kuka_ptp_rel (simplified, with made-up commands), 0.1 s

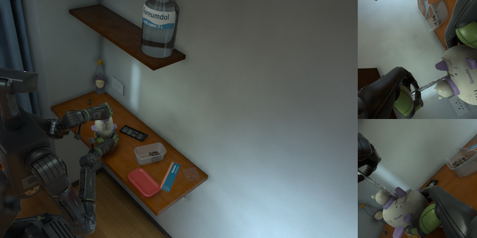R joints 10 23 -44 122 -24 -39 132, 459 17 80, 46 88 -11, 89 -46 -3, 73, tips 16 3 125, 21 92 126, 4 90 125, -12 85 121, -28 104 102. L joints 45 -2 -56 125 -34 -103 -40, 473 30 238, 75 63 -18, -65 76 -3, 0, tips 17 -35 106, 19 -52 108, 7 -45 62, -10 -43 56, -22 -42 51. Torso joints 354. Base. Camera -286 -1063 1271, 61 49 -62, 71 -69 14

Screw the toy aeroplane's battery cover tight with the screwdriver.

R: GRIP(57.8)
L: PTP_REL {A1 -0.32, A2 0.15, A3 0.18, A4 0.13, A5 0.14, A6 0.15, A7 0.29}
